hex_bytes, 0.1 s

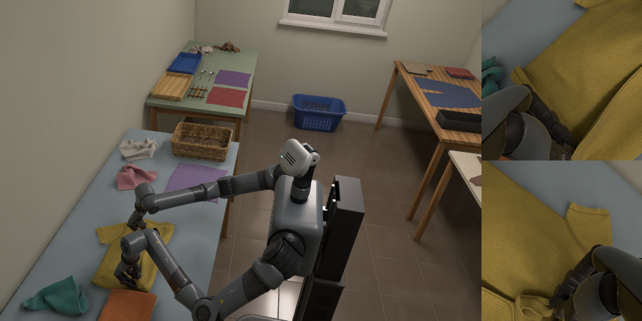R -310 1265 1210, 43 90 -6, -89 43 15, 0, tips 14 45 123, 24 49 124, 6 56 126, -13 48 121. L -291 1258 967, 43 90 -5, 89 -43 -15, 0, tips 16 -37 124, 24 -49 125, 6 -50 124, -13 -47 121. Base. Camera 2098, 5 57 82, 100 -9 0

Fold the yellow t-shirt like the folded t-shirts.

8038127F9800800800FFF7EC76C84480487682B80085481A7FB8478068027F27FA800800800FFF7F187F83B80C77F8388007A88177FB7CF801800800800
